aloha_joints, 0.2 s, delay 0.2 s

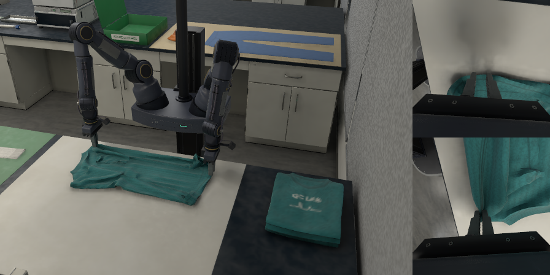R joints 26 35 -7 124 -51 17 -72, 320 -347 29, -1 0 -100, 100 0 -1, 4. L joints 0 44 -16 120 -32 15 110, 376 253 24, 0 0 -100, 100 0 0, 20. Torso joints 571. Base. Camera 1818 608 1128, -82 -22 -53, -26 97 0
[-0.004, 0.767, -0.283, 2.093, -0.566, 0.270, 1.918, 0.19, 0.456, 0.606, -0.114, 2.167, -0.898, 0.301, -1.257, 0.04, 0.571, 0.000, 0.000, 0.000]

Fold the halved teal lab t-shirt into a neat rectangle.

[-0.003, 0.681, -0.263, 2.106, -0.551, 0.346, 1.885, 0.19, 0.455, 0.607, -0.116, 2.166, -0.899, 0.301, -1.256, 0.00, 0.571, 0.000, 0.000, 0.000]
